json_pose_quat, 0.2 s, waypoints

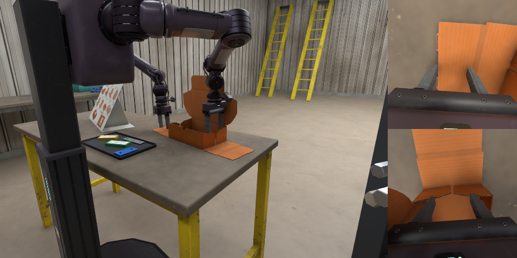R 487 -139 885, 0 -1 -100, -100 -1 0, 70. L 474 244 822, 1 -10 -99, 1 -99 10, 58. Base. Camera -265 -841 1181, 64 72 -28, 74 -67 -2
{"right": {"position": [0.487, -0.139, 0.885], "rotation": [0.006, 0.709, -0.705, 0.005], "gripper": 0.070}, "left": {"position": [0.474, 0.244, 0.822], "rotation": [0.052, 0.999, 0.003, 0.003], "gripper": 0.058}, "base": [0.000, 0.000, 0.000]}

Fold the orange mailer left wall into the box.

{"right": {"position": [0.486, -0.138, 0.877], "rotation": [0.003, 0.709, -0.705, 0.001], "gripper": 0.069}, "left": {"position": [0.475, 0.239, 0.837], "rotation": [0.077, 0.997, 0.003, 0.004], "gripper": 0.056}}
